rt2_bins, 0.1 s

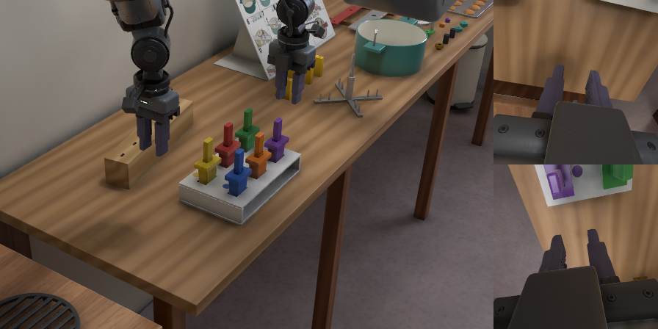R 262 -79 180, 0 1 -100, 100 -6 0, 30. L 389 271 181, 0 0 -100, -100 5 0, 30. Base. Camera -379 1350 969, 39 -75 -53, -88 -48 4

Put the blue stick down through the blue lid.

0 128 118 129 128 128 128 174 128 128 128 128 128 128 174 128 128 128
